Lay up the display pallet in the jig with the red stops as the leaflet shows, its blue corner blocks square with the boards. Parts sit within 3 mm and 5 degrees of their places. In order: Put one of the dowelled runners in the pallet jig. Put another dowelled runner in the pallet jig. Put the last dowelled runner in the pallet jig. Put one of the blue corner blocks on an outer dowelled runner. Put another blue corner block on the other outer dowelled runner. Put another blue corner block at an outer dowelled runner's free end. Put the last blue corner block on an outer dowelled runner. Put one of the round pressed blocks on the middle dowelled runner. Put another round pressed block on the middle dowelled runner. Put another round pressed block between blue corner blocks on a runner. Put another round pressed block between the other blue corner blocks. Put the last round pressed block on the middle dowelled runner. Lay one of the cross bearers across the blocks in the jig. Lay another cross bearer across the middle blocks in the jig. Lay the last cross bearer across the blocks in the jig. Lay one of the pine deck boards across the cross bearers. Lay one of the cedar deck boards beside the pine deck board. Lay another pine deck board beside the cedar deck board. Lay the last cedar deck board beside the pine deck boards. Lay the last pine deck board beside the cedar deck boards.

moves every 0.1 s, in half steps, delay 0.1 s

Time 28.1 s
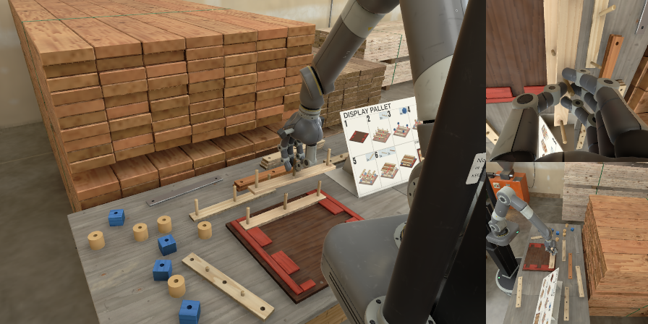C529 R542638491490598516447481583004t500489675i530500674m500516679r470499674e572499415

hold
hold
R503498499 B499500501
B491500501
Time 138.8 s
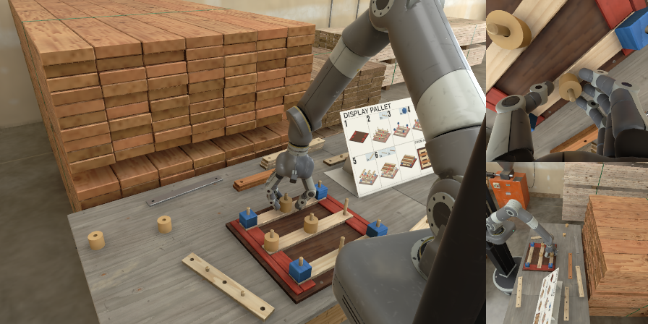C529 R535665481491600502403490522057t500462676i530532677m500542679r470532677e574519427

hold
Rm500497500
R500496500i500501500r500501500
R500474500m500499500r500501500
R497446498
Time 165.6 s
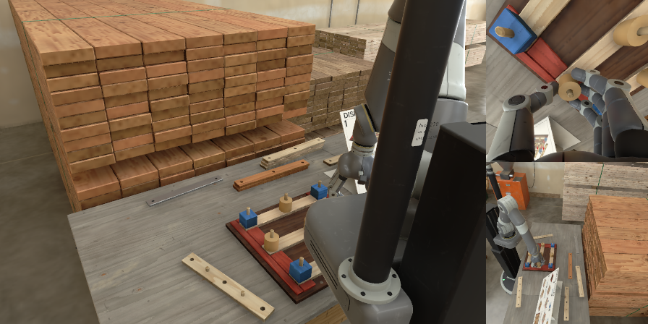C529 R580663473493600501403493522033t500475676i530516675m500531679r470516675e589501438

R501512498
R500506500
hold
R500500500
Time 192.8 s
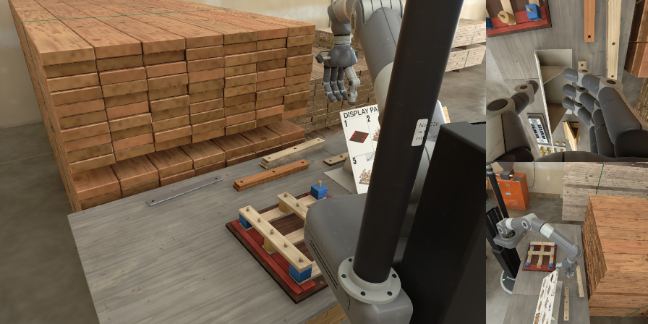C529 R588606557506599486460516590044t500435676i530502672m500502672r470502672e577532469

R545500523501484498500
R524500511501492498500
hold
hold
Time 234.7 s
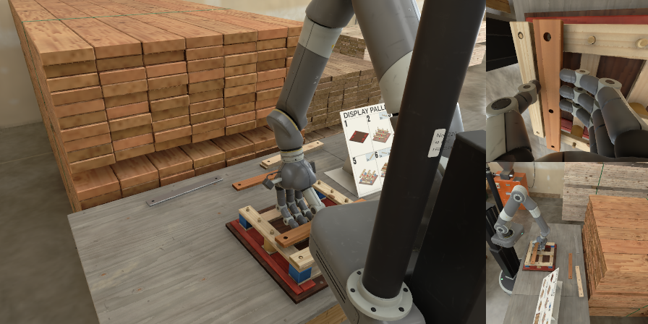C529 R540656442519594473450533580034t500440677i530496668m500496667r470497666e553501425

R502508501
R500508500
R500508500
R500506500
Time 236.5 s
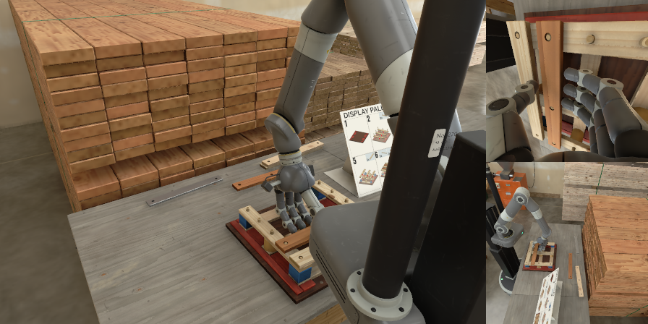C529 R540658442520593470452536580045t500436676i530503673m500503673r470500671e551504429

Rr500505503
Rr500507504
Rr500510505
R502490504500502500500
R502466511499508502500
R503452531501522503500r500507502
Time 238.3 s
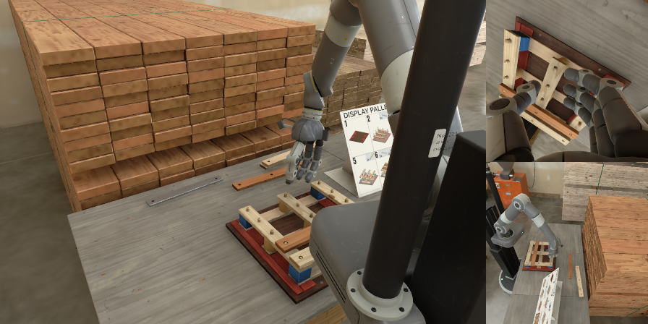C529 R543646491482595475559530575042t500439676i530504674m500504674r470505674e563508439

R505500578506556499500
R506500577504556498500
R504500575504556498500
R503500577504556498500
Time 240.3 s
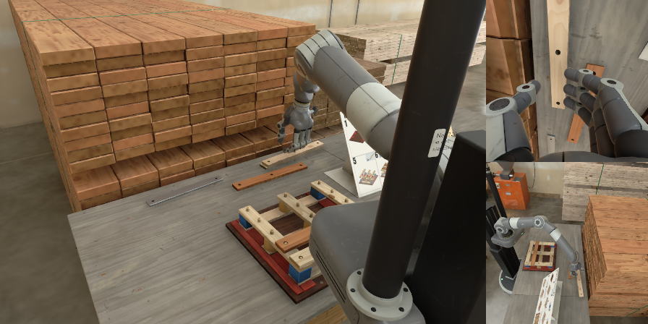C529 R547659565488598515558519421042t500439676i530504674m500504674r470505674e546551464

hold
hold
Rt500491500i500495497m500495497r500494497
hold
Rt500491500i500495497m500496497r500495497
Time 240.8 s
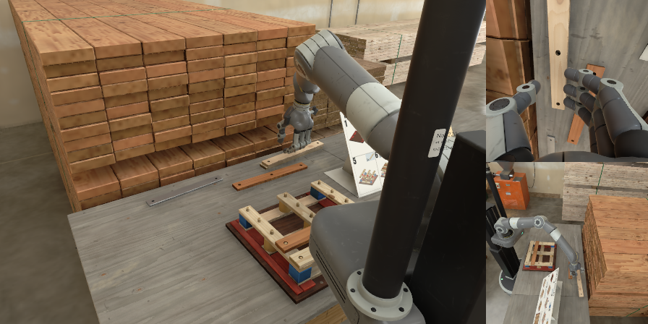C529 R547660565488598516558520421042t500438676i530503673m500503673r470504674e546551464

Rt500494499i500496497m500497497r500497497
Ri500497497
Rm500498497r500498497
Ri500498498m500498498r500498498
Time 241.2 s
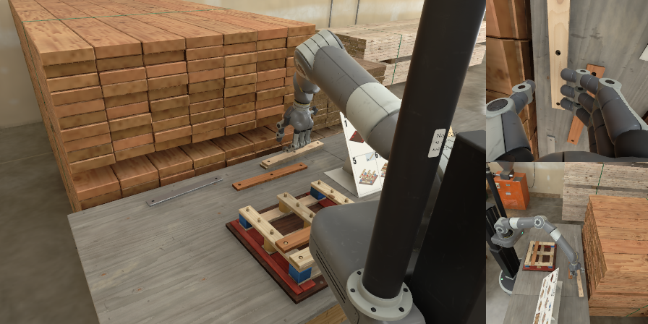C529 R547660565488598516558520421046t500428676i530497669m500498669r470498669e546551464

Rt500499500
Rr500499499
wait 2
R499520497
R498542496
R499554497500498500500
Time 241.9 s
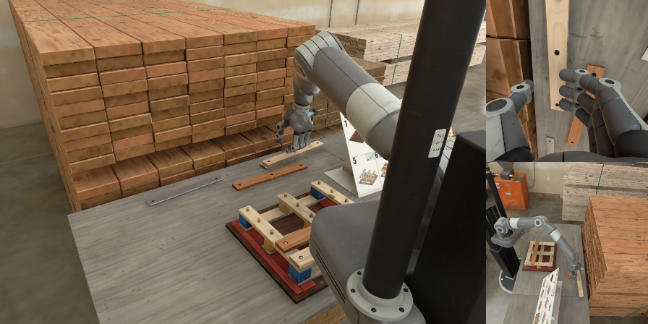C529 R547663564488598516558520421046t500427676i530496667m500496667r470496667e545552464

R501548498
R501540498
R500526500
R500514500
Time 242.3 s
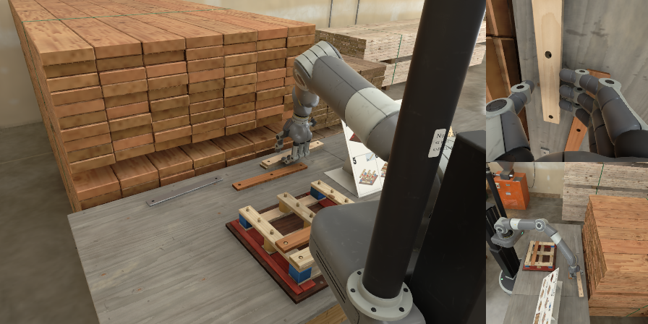C529 R547673564488598516559520422046t500427676i530496667m500496667r470496667e546558466

hold
hold
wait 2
Rt500519502
hold
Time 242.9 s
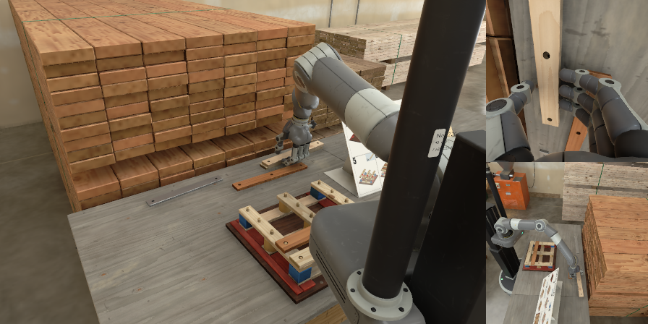C529 R547674564488598516559520422046t500427676i530496667m500496667r470496667e546559467

Rt500519502
Rt500519500
Rt500519499i500499498
Ri500498497m500497497r500497498
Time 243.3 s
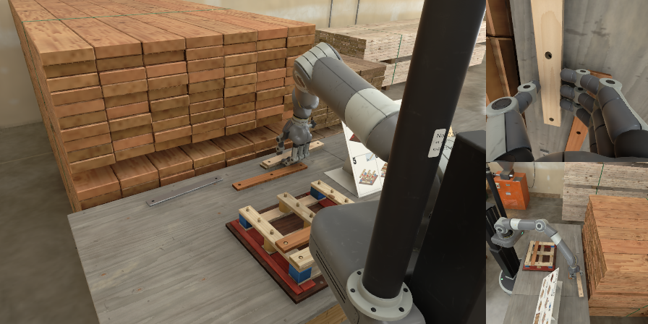C529 R547674564488598516559520422035t500439678i530497668m500497668r470498668e546559467

R501502498i500495496m500495496r500495497
Rt500516500i500492496m500492495r500492496
hold
hold
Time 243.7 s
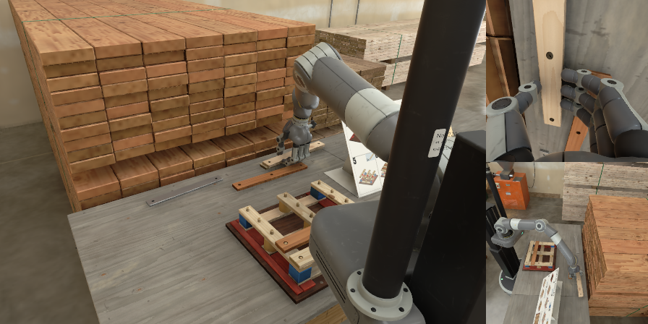C529 R547674564488598516559520422034t500441677i530498667m500498667r470498668e546559467

R500480500
R500454500
R501424491500492500500
R503408478500480500500
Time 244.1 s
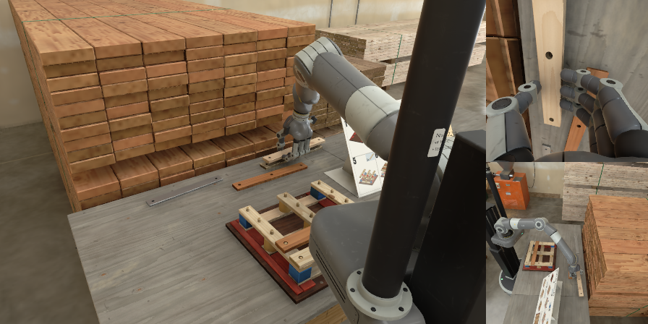C529 R547667564488598516559520422034t500440677i530498668m500498667r470497668e546556466

R504412462500464500500
R506430446500450500500
R508452438500442500500
R510470436500440500500
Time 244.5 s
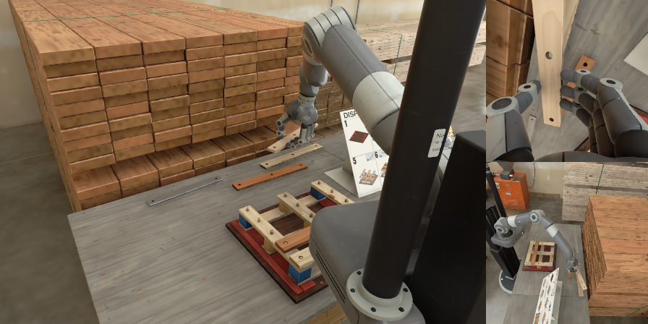C529 R548650554483598513580521444034t500440677i530498668m500497667r470497668e548538459

R508486438499440502500
R506494438499440502500
R507498437501440503500
R507498437501442503500
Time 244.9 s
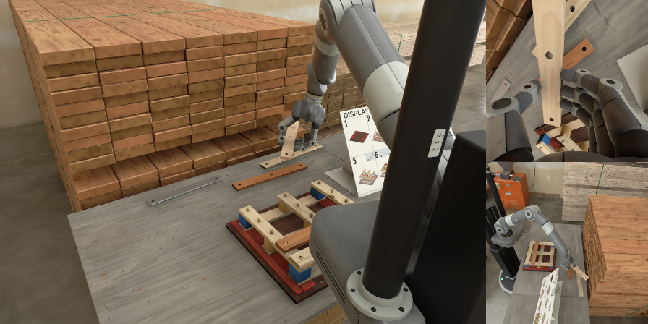C529 R549647540479598505597522486034t500440677i530498668m500497667r470497668e555527455

R507500437499442502500
R507500437499440502500
R506500438499440502500
R507500437499440502500
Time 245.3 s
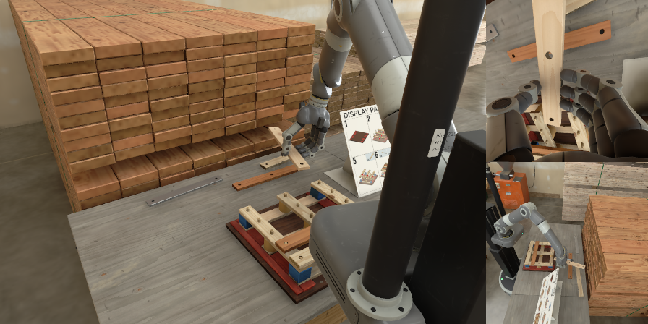C529 R551647526477597495593523530034t500440677i530498668m500497667r470497668e561520451

R507500437496442502500
R506500438496442502500
R506500438499440502500
R506500438499440502500
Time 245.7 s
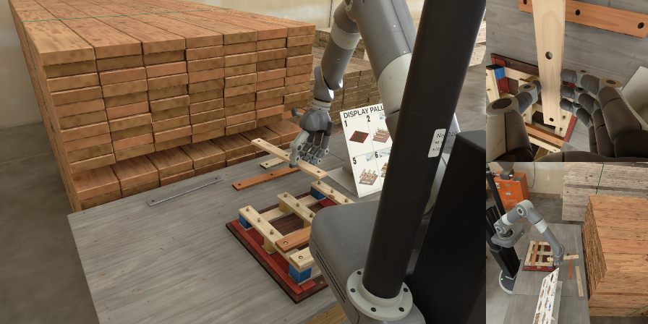C529 R552647512481597485570524567034t500440677i530498668m500497667r470497668e565516448

R506500438497442501500
R506500438497442501500
R506500438497442501500
R504498437497442501500
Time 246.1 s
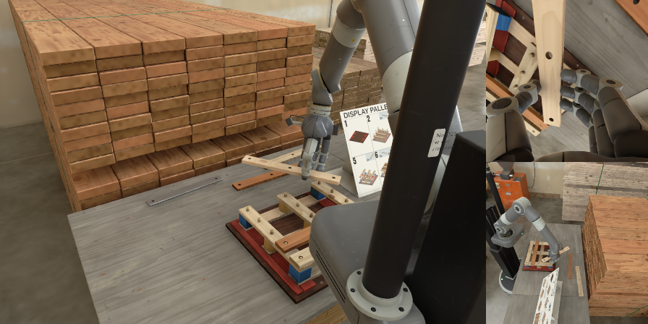C529 R554647498489597477532525591034t500440677i530498668m500497667r470497668e567511444

R504500437497442501500
R504502437496442499500
R504504437496442499500
R504506440497444501500
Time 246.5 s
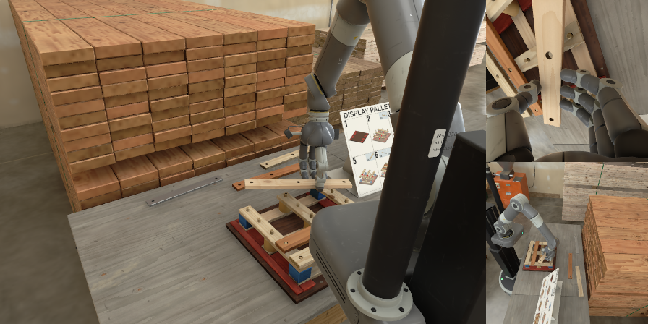C529 R555647484500596473489527596034t500440677i530498668m500497667r470497668e567507439

R504510445497448501500
R504514452498456499500
R503522463498468499500
R500526476498478499500
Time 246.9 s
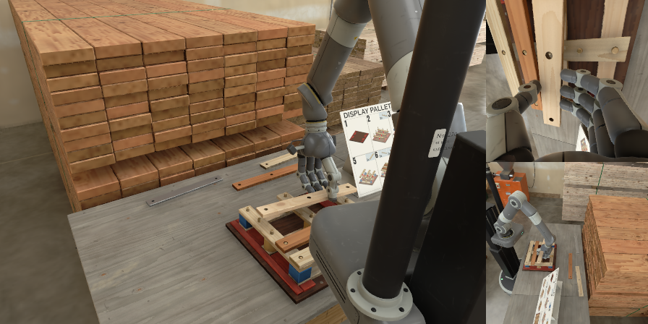C529 R556650472510596474454528585034t500440677i530498667m500497667r470497668e565503434

R501516488498488499500
hold
R501500498
hold
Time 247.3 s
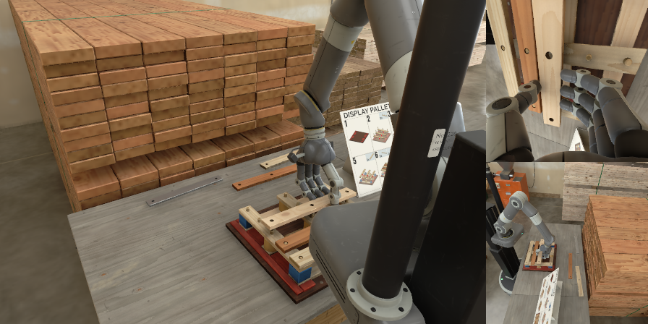C529 R556653470513596475448528580034t500440677i530498668m500497667r470497668e564504435

hold
R500504500
R501508498502502501500
R501510498503502499500
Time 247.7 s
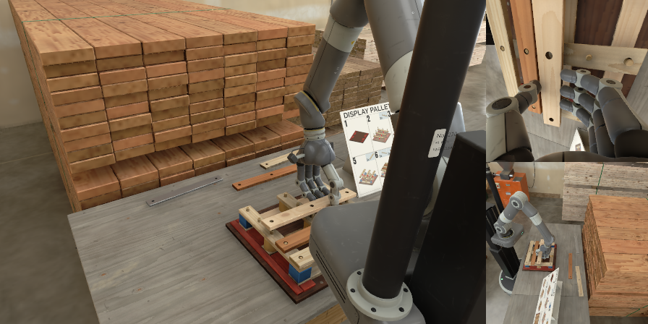C529 R557654470513596475448528581034t500440677i530498668m500497667r470497668e564505435

R501508498503502499500
R500508500
R500506500
R500506500
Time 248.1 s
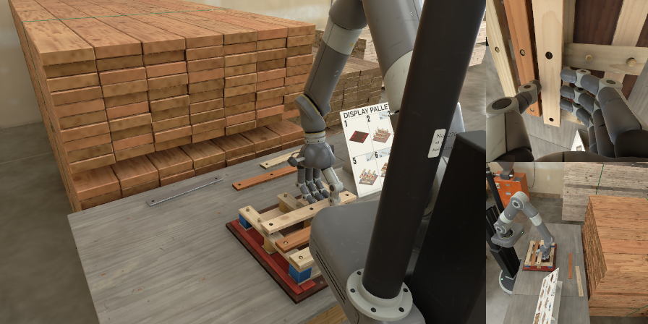C529 R557656469513596476449527582034t500440677i530498668m500497667r470497668e563505436

R500506500
R500508500
R500508500
hold
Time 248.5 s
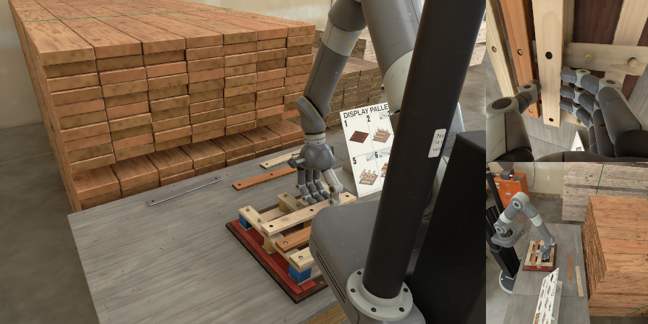C529 R557657469513596476449527582034t500440677i530497668m500497667r470497667e563506437

hold
hold
R497502501501500498500
R497502501501498496500
hold
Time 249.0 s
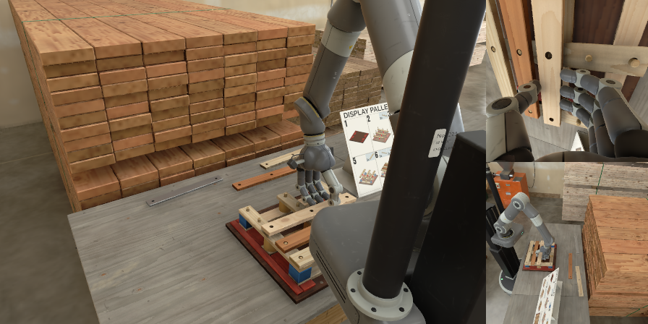C529 R557658469514596476449528582034t500440677i530497667m500497667r470497668e562507438

R500500500
hold
R499500497
R498500499
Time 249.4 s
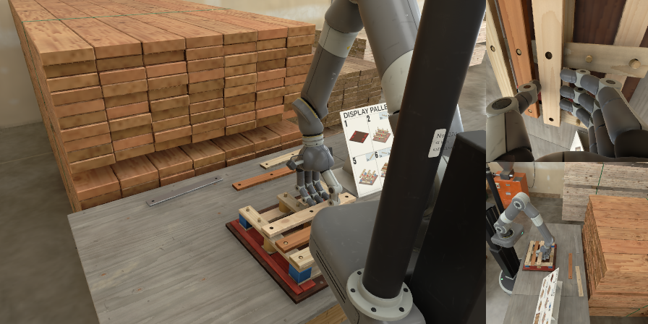C529 R557658469515596476449528581034t500440678i530497667m500497667r470497667e562507438

hold
R498502499
hold
hold
hold
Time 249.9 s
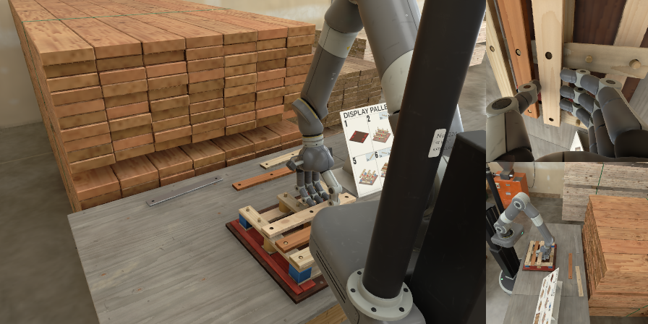C529 R557658469515596476449528581034t500440678i530497667m500497667r470497667e561507438

Rt500493500i500506504m500506504r500506504
Rt500489499i500508504m500508504r500508504
Rt500487499i500509505m500509505r500509505
Rt500486498
Rt500488498i500501502m500501502r500501502
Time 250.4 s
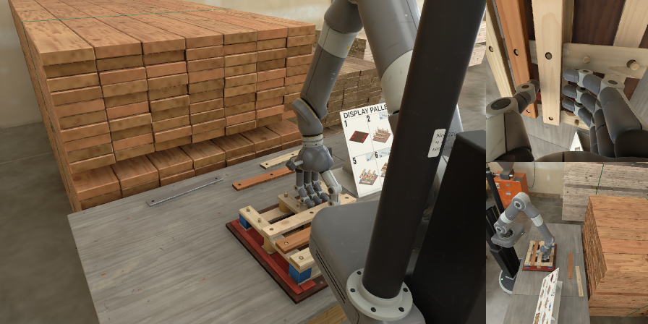C529 R556658470515596476449528581045t500436678i530503671m500504671r470503671e561507438

Ri500498501m500498500r500498500
Rt500491498i500496501m500497500
Rt500494498i500496501
Rt500497498i500498501
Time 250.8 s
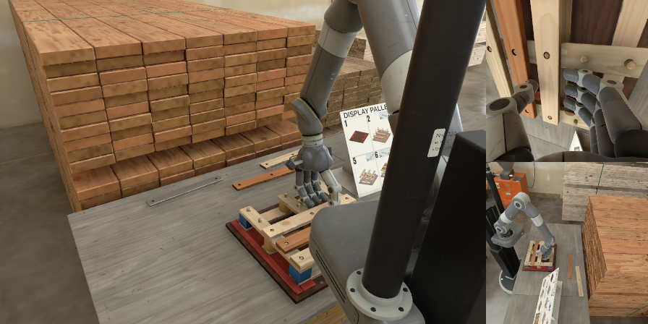C529 R556658470515596476449528581048t500433677i530502672m500504672r470504673e561507438

Rt500500499i500501501r500499500
Rt500502500i500505501
Rt500502501i500505500
R501496498t500503502
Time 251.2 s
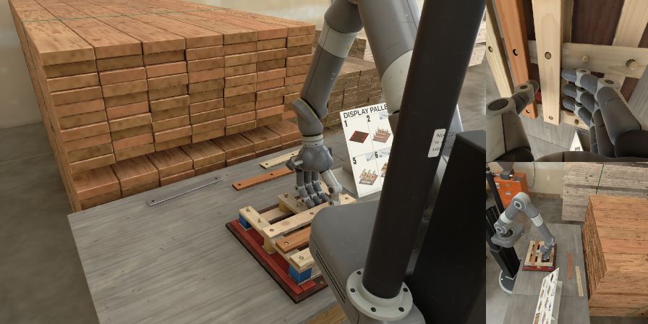C529 R556658470515596476449528581045t500435676i530500672m500503672r470503673e562507438

R497474505t500503503i500505500
R490454518t500501502i500502500
R471458546502500501500t500501500i500500501m500500501r500501501
R448476576t500501498
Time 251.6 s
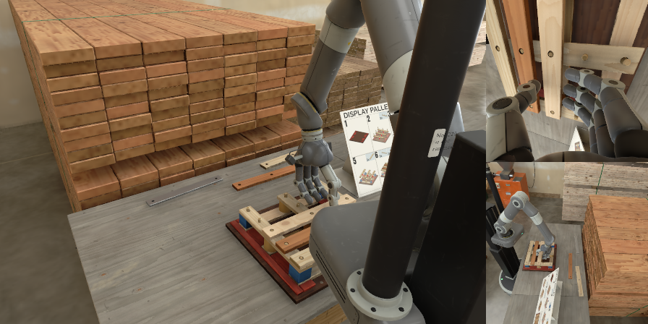C529 R555653471515596476449528581042t500438679i530505672m500503672r470503673e562504435

R437492593502502501500m500501501
R435500599503502502500
R436500597503500502500
R435500596503500502500t500500499
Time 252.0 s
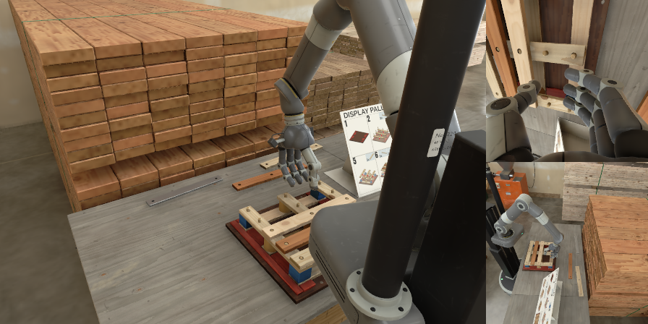C529 R543649490514596478450526582041t500439677i530504673m500504673r470504673e558511442

R434502598505500503500
R435502599
R436500597505500503500
R436500597
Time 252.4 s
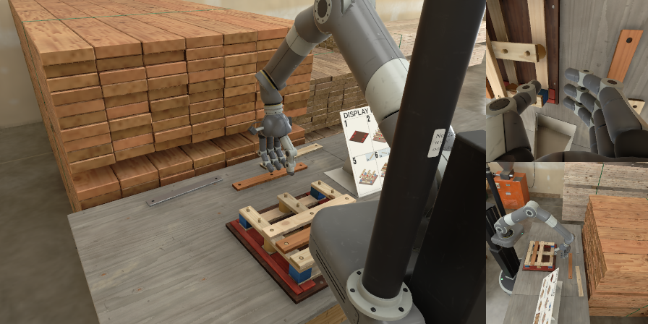C529 R528649512512597479449524583041t500439676i530504673m500504674r470504673e551525452

R441502586506500502500
R451504576
R458514566503500502500
R468540551503500502500
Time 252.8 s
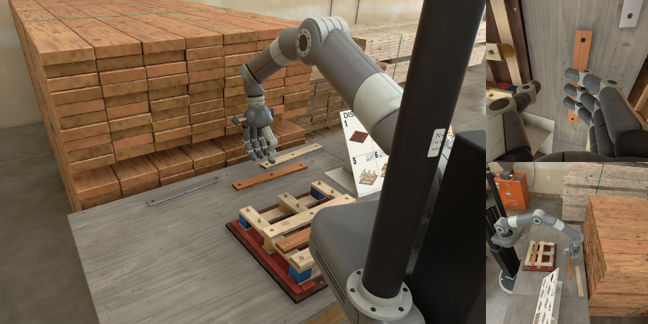C529 R515649531512598481449522583041t500439676i530504673m500504674r470504673e544544461

R479560534503500502500
R490558515
R498544503
R502522501
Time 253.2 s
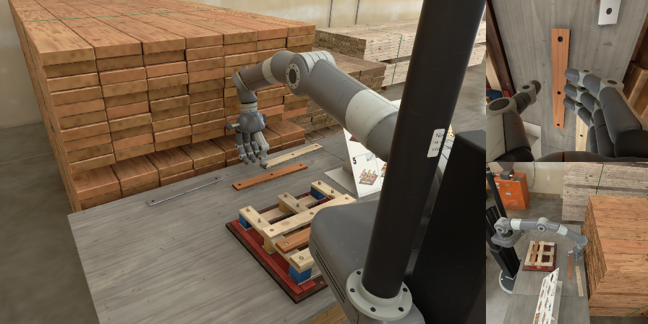C529 R510658539511598482449521583041t500439676i530504673m500504674r470504673e541562465

hold
hold
hold
Rt500491500i500494496m500494496r500495496
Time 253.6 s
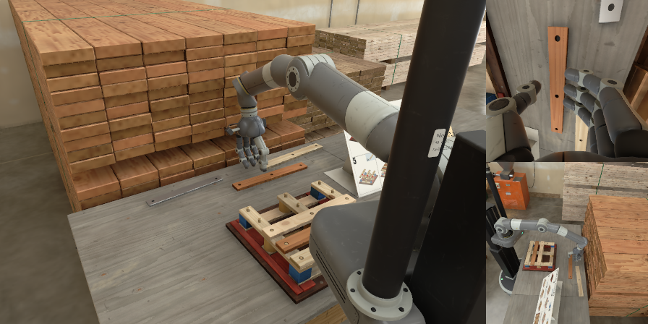C529 R510663539510598483449520584041t500439676i530504673m500504674r470504673e541563466

hold
Ri500494496r500495496
Rt500493500i500496497m500496497r500496497
Ri500497497m500497497r500497497
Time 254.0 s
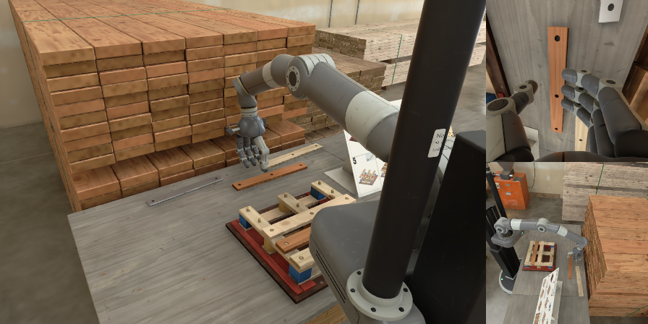C529 R510663539510598483449520584044t500432676i530499670m500499670r470499670e541563466

Ri500498498
hold
hold
hold
R500522500
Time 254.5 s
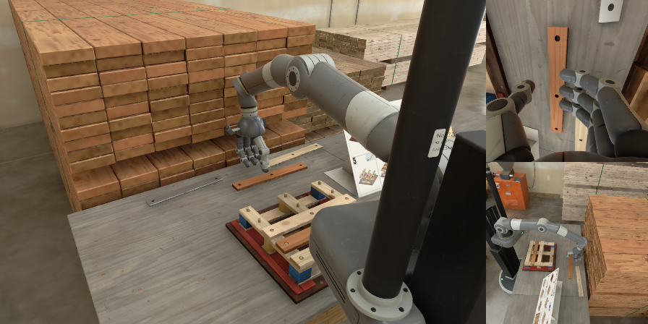C529 R510663539510598483449520584045t500428676i530496667m500496667r470496667e541563466

R500544500500502500500
R500552500
R502548501
R502538501
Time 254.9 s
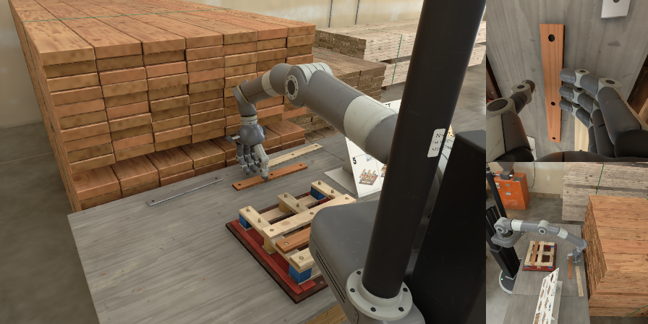C529 R510670539510598483450520584045t500428676i530496667m500496667r470496667e541569466

R500528500
R500514500
R500502500
hold
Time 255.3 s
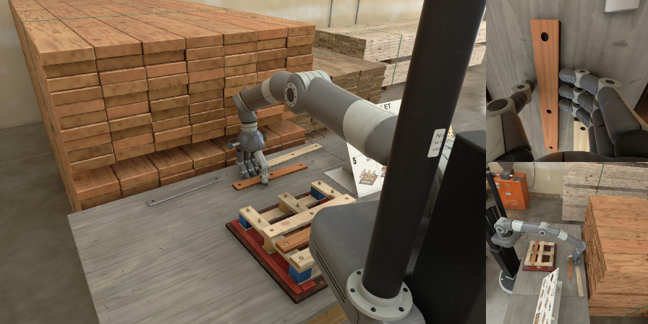C529 R510677539510598483450520584045t500428676i530496667m500496667r470496667e541574467

hold
Rt500513501
R500500500t500519502
Rt500519501
Rt500519500
